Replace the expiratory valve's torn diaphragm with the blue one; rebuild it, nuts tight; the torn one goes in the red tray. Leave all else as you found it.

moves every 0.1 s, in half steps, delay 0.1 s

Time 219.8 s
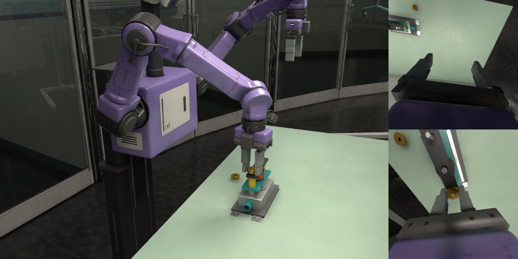C520 R542622487500600500583500444030e470524493 L590556575500600500548500588094e548533641

R500500500500346500500e483538415
R499500499500340500500
R500500500501338499500
R501500499501336499500e487554419
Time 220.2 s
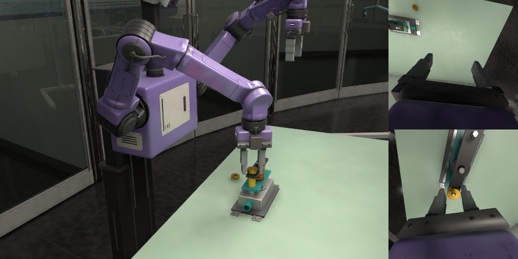C520 R542622487499600500599501512037e468529481 L590556575500600500548500588094e548533641

R501500499501336499500
R501500499500336500500e491560429
R500500497499336499500
R500498500499336499500e495560442
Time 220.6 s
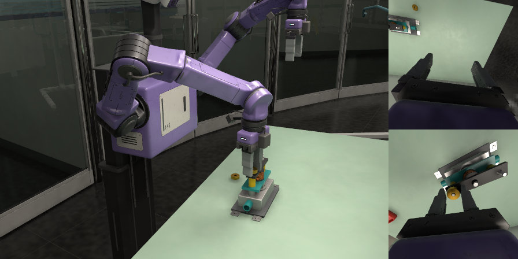C520 R542622487500600500557500582037e466536470 L590556575500600500548500588094e548533641

R500498500499336499500
R500498500500336500500e499560452
R500500500500336500500
R500500500500336500500
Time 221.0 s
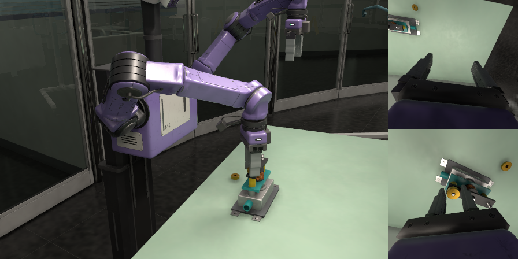C520 R542622487500600500477500597037e465545461 L590556575500600500548500588094e548533641

R499500499500338500500e501556466
R499500499500336500500
R500500500500336500500
R501500499500336500500e504554475
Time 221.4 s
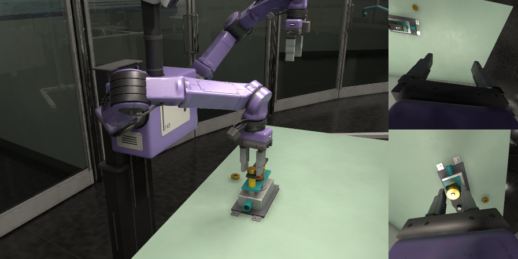C520 R542622487500600500413500549037e465553456 L590556575500600500548500588094e548533641

R500500500500336500500
R500500500500336500500
R500500500500336500500e505550482
R500500500501336499500
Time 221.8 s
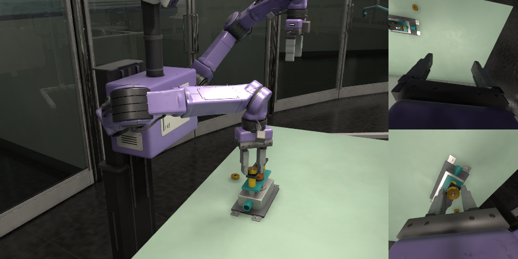C520 R542622487499600500405499468037e466561453 L590556575500600500548500588094e548533641

R500500500501336499500
R500500500501336499500e505548487
R500500500499336499500
R500500500499336499500
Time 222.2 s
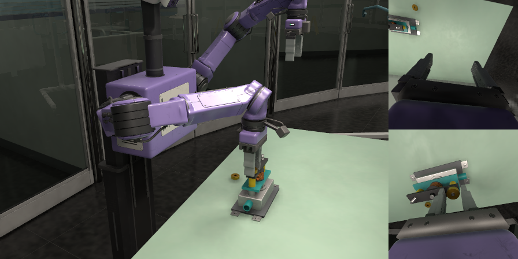C520 R542622487500600500461500408037e467567451 L590556575500600500548500588094e548533641

R500500500499336499500e506546492
R500500500500336500500
R499500499500344500500
R499500499500382500500
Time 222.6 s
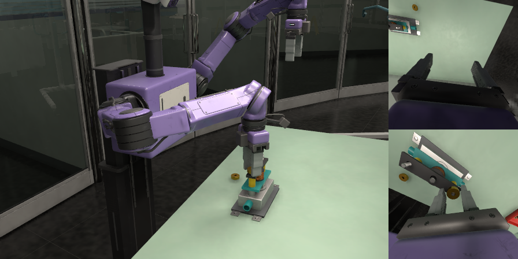C520 R542622487500600500542500409037e468574449 L590556575500600500548500588094e548533641

R500500500500436500482
R500500500500512500500e500502500
R500500500500576500500
R500500500500622500500
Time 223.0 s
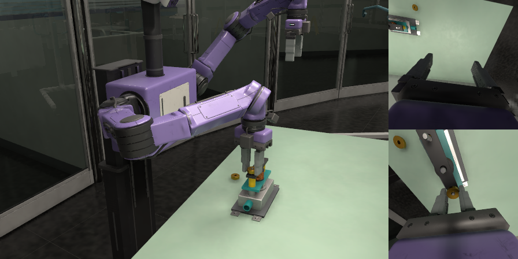C520 R542622487500600500578500438028e468577449 L590556575500600500548500588094e548533641

R500500500500646500500e494460505
R500500500500654500500
R501500499500658500500e496460507
R501500499500658500500
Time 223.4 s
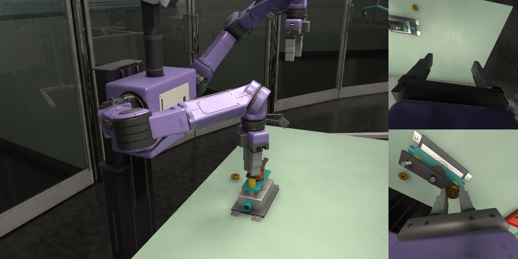C520 R542622487500600500524500403028e467573449 L590556575500600500548500588094e548533641

R501500499500658500500
R501500499500658500500e494458511
R501500499500658500500
R501500499500660500500
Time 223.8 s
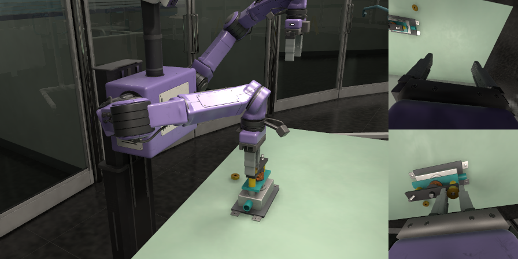C520 R542622487500600500447500415028e467566451 L590556576500600500548500588094e548533641

R500500497500660500500e495456515
R500502497500660500500
R500502497500656500500
R500500497500636500500e497462517
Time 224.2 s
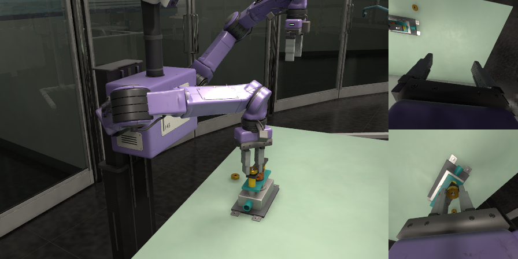C520 R542622487500600500402500480028e466560453 L590556576500600500548500588094e548533641

R500500497500616500500
R499500496500598500500
R499500496500584500500
R499500496500560500500
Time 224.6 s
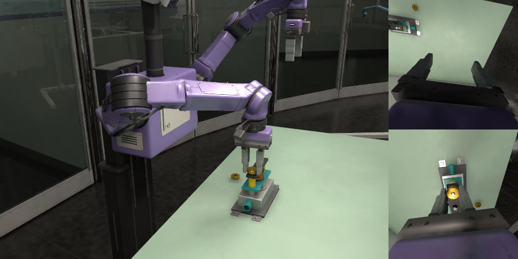C520 R542622487500600500410500544028e466554456 L590556576500600500548500588094e548533641

R497500497500536500500
hold
hold
hold
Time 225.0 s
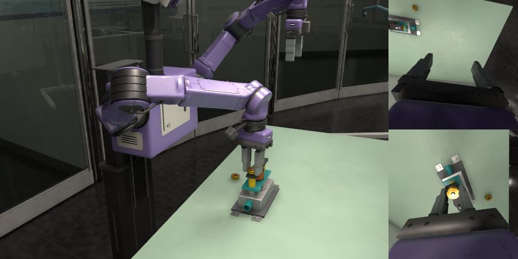C520 R543622487500600500424500565028e465551457 L590556576500600500548500588094e548533641

hold
R497500497499528501500
R497500497499556501500e501484510
R497500497499584501500
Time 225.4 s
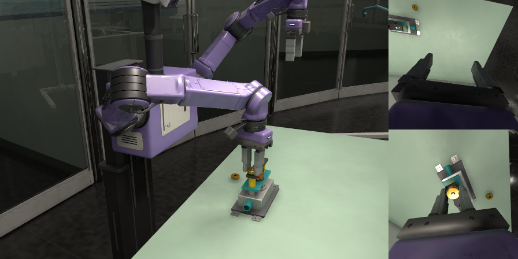C520 R543622487500600500428500570028e465551457 L590556576500600500548500588094e548533641

R497502497500596500500
R497502497500600500500
R499502499500596500500e501468524
R500500500500572500500
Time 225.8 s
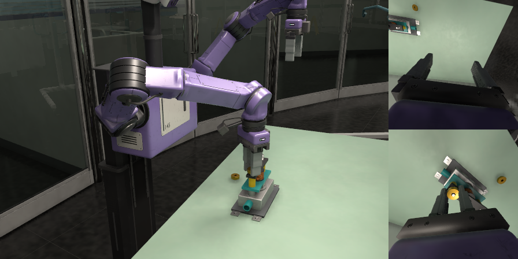C520 R542622487500600500468500595027e465547460 L590556575500600500548500588094e548533641

hold
R501500499500522500500
hold
hold
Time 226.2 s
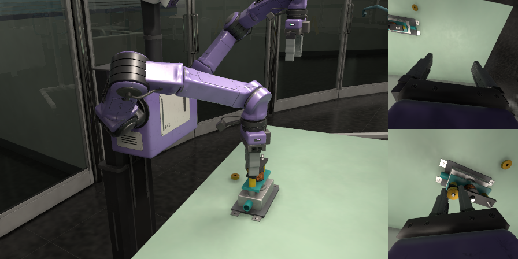C520 R542622487500600500491500600027e465544462 L590556575500600500548500588094e548533641

hold
R501500499500502500519
R501494499500500500500
R501478499500488500500
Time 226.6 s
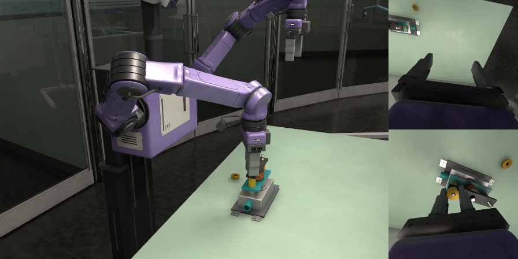C520 R542622487500600500492500600043e465544462 L590556575500600500548500588094e548533641

R498458504500472500500
R497450520500460500500
R493454542500452500510e498494504
R488466577500450500500e511492512
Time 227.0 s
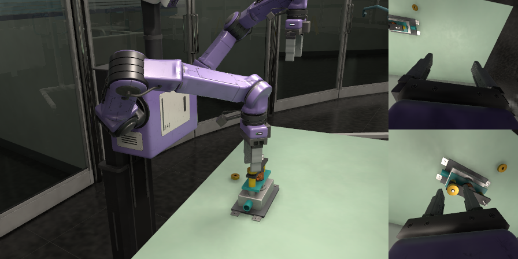C520 R542617488500600500480500598056e464543462 L590556575500600500548500588094e548533641

R482478610500450500500e522488520
R479488632499450501500e532482531
R477498645500450500500e541482538
R477514648500448500500e551486540
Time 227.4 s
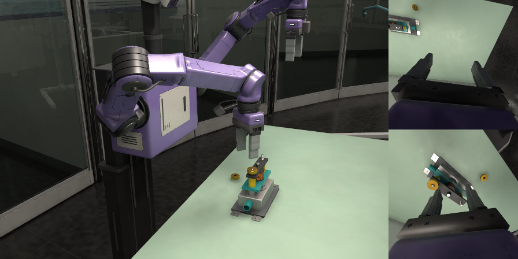C520 R540613503500600500456500590056e466541465 L590556575500600500548500588094e548533641

R477534642501448501500e560496540
R479564627501448501500e570510536
R481592608501450501500e575526531
R485618583503450500500e577544521
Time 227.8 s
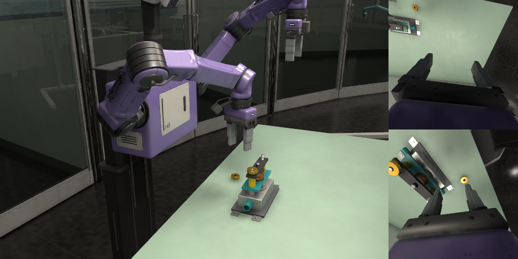C520 R537618524500600499434500575056e474540471 L590556575500600500548500588094e548533641

R490630559501448499500e576558514
R493624537501448499500e564564501
R497604520501450499500
R498572510501464499500
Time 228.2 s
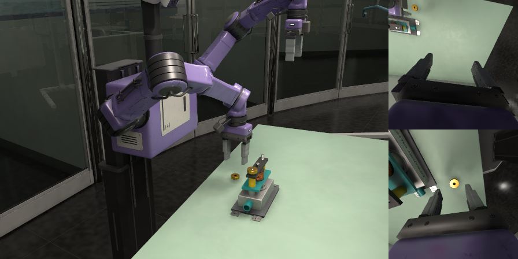C520 R536636533500600499417500555056e486546474 L590556575500600500548500588094e548533641

R500542503
hold
hold
hold
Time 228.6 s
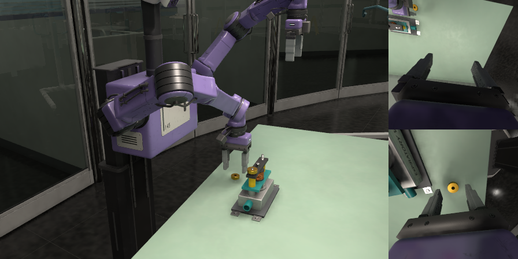C520 R536643534500600500410500544056e490552473 L590556575500600500548500588094e548533641

R500500500
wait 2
R500516500500500500490
R500534500
R500544500
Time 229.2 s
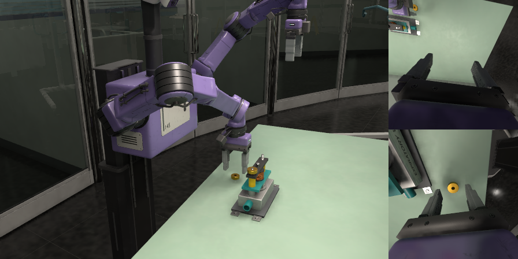C520 R536644534500600500410500544046e490552473 L590556575500600500548500588094e548533641

R500542500
R500530500
R499518501
hold
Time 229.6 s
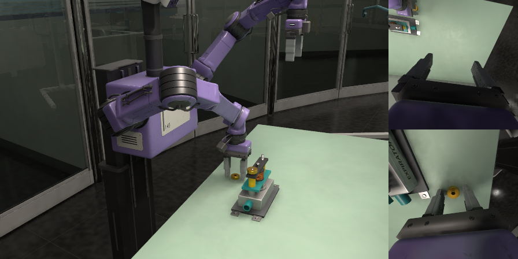C520 R536650533500600500410500544046e492555474 L590556575500600500548500588094e548533641

hold
R499502499
hold
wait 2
R500500500500500500477
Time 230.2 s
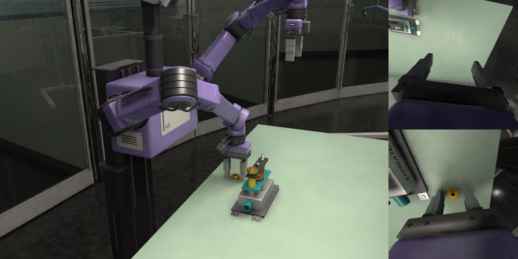C520 R535651533500600500410500544046e493555474 L590556575500600500548500588094e548533641

hold
hold
hold
R500496500
R500474500e490494493
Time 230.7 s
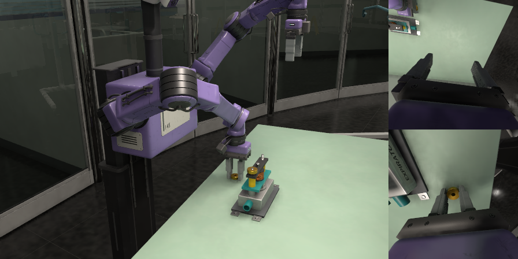C520 R535651533500600500410500544029e493555474 L590556575500600500548500588094e548533641

R501444499e479480492
R503408497e465464489
R506378492e455452493
R510360485e449448493
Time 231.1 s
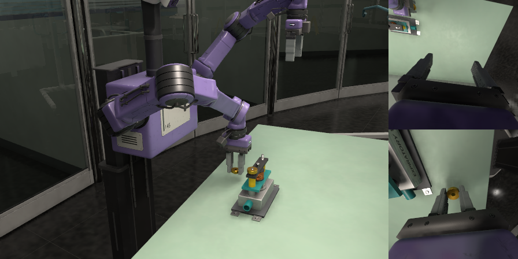C520 R536643533500600500410500544029e490553473 L590556575500600500548500588094e548533641

R519356474e449452493
R532364459e454462491
R549382441e464476490
R566416419e481498485
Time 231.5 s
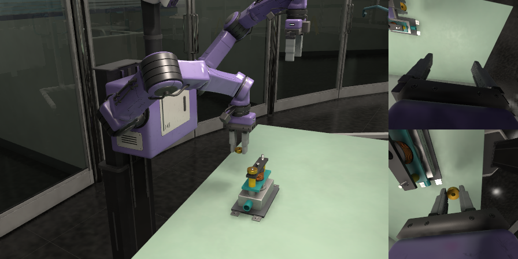C520 R539622529500600500410500544029e483546471 L590556575500600500548500588094e548533641

R577450403
R577482403
R566500416
R544512442
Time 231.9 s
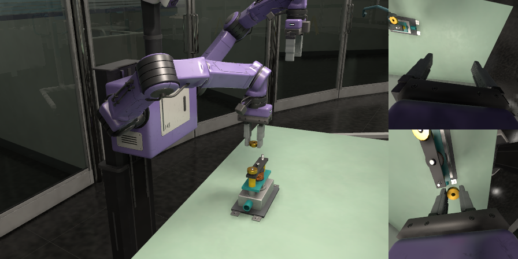C520 R549614516500600501410499544029e481546469 L590556575500600500548500588094e548533641

R524518467
R509516486
hold
hold
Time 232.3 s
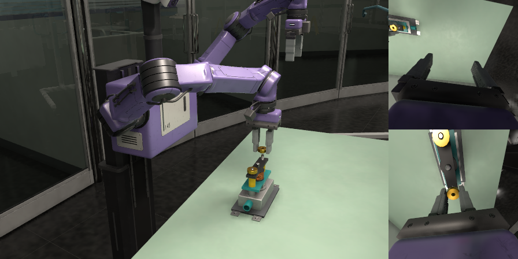C520 R554616510500600500410500544029e482549468 L590556575500600500548500588094e548533641

hold
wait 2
R500502500
R500506500
R500510500
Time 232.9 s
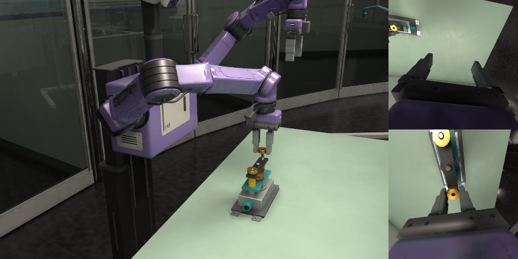C520 R554617510500600500410500544029e482549468 L590556575500600500548500588094e548533641

R500512500
R500514500
R500514500
R500514500
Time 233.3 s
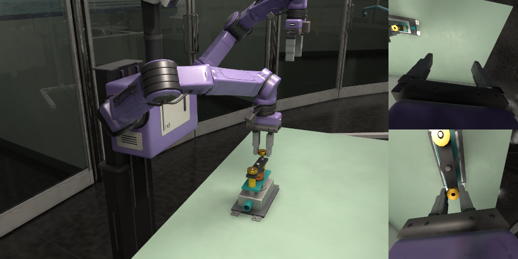C520 R554619510500600500410500544029e482550468 L590556575500600500548500588094e548533641

R500514500
hold
hold
hold
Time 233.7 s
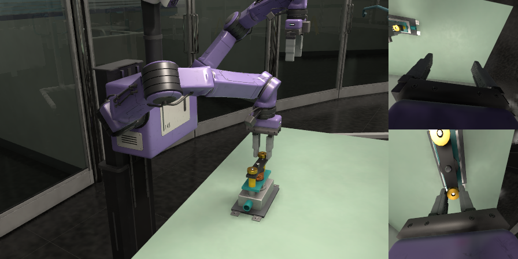C520 R554621510500600500410500544029e483550468 L590556575500600500548500588094e548533641

hold
R500502500500538500500e500494506
R499502501500578500500
R499502501500618500500
R500502500500640500500e493452537
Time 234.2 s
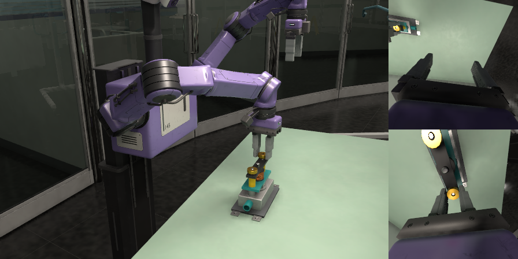C520 R554621510500600500421500561029e483549469 L590556575500600500548500588094e548533641

R500502500500650500500
R500502500500654500500
R500502500500656500500e494446555
R500502500500658500500
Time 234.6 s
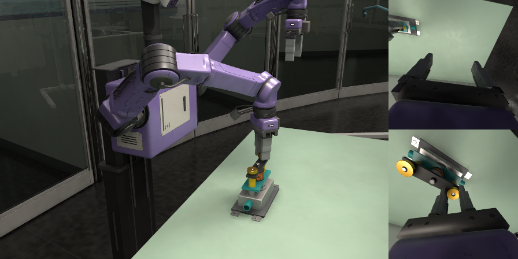C520 R554621510500600500484500599029e482542475 L590556575500600500548500588094e548533641

R500502500501658501500
R499502499500658500500e495454568
R499502499500658500500
R499502499500658500500
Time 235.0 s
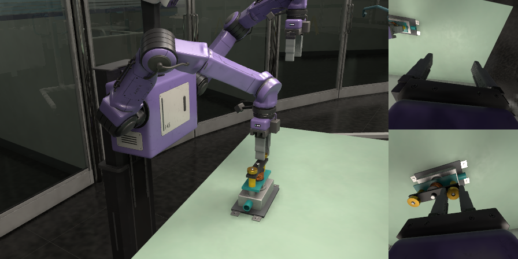C520 R554621511500600500560500580029e481534484 L590556575500600500548500588094e548533641

R499502499500658500500e498464579
R499502499500658500500
R499504499499658501500
R499504499499650501500e502480581
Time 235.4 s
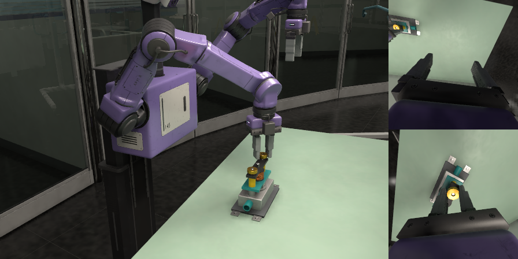C520 R554621511500600500599500513029e480528495 L590556576500600500548500588094e548533641

R499502499499612501500
R499502499500568500500
hold
hold
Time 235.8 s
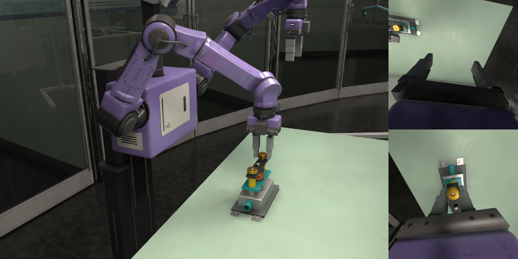C520 R554621511500600500590500457029e480526505 L590556576500600500548500588094e548533641

hold
hold
R497502497499454501510
R497502497499406501508
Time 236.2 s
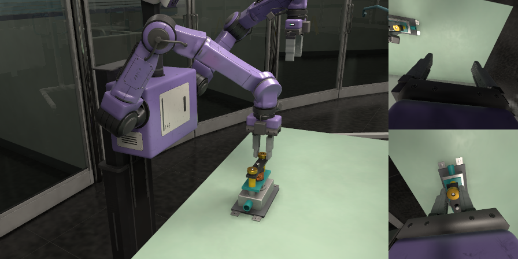C520 R554621511501600500589500455029e480525506 L590556576500600500548500588094e548533641

R499502499500364500500
R500500500500346500500e503526415
R501500501500340500500
R500500500500336500500
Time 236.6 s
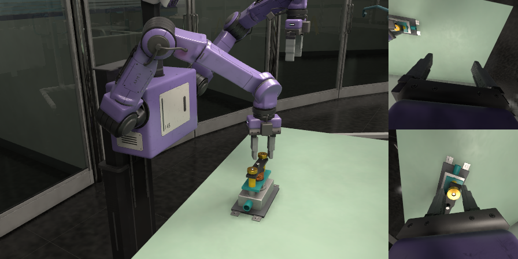C520 R554621510500600500599500516039e480527498 L590556575500600500548500588094e548533641

R500498500500336500500e505544415
R501498499500336500500
R501498499500336500500
R501498499500336500500e506556428
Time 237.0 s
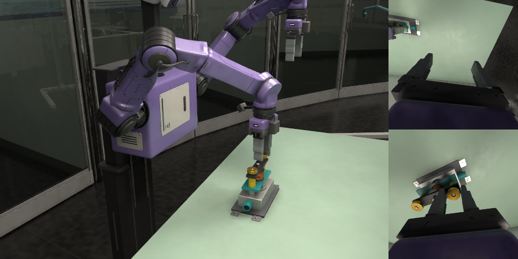C520 R554621511500600500554500584037e481533485 L590556575500600500548500588094e548533641

R500500500500336500500
R500500500500336500500
R500500500500336500500e507560444
R500500500500336500500
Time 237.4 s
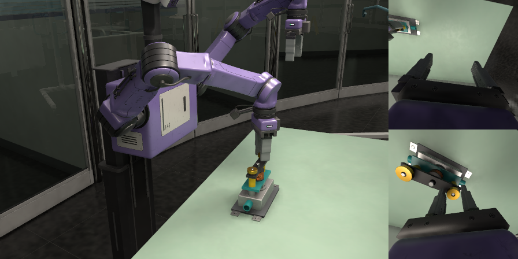C520 R554621511500600500474500596037e482541475 L590556575500600500548500588094e548533641

R500500500500336500500
R501500499500338500500e508564456
R500500500500338500500
R500500500500336500500
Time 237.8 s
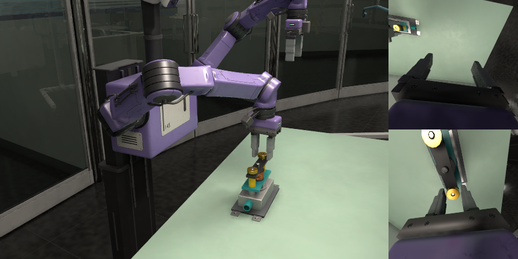C520 R554621511500600500411500545037e483550469 L590556575500600500548500588094e548533641

R500498497500336500500e508560471
R499500499500336500500
R500500500500336500500e509564475
R500500500500336500500
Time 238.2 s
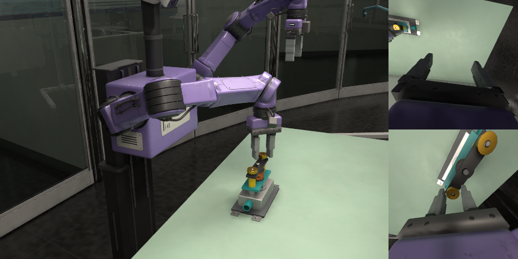C520 R554621510500600500407500464037e484559464 L590556575500600500548500588094e548533641

R500500500500336500500e510564482
R500500500501336499500
R500500500501336499500
R500500500500336500500e512564492
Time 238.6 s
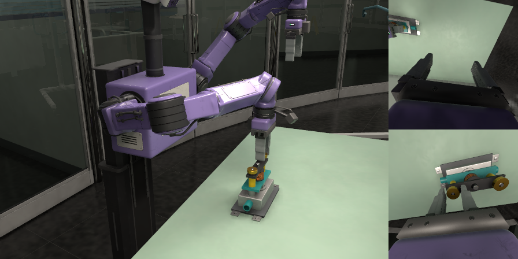C520 R554621510500600500464500407037e486568461 L590556575500600500548500588094e548533641

R500500500500336500500
R500500500500336500500
R501500499500336500500e510560499
R500500500500344500500
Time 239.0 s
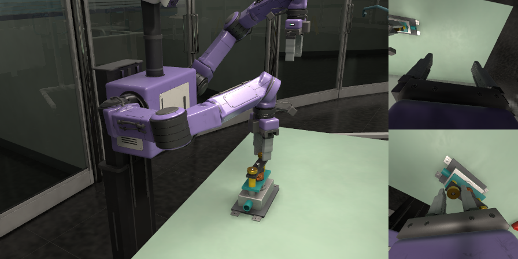C520 R554621511500600500545500411037e488577460 L590556575500600500548500588094e548533641

R500500500500382500500
R499500499500436500486
R499500499500514500500e500498500
R500500500500580500500
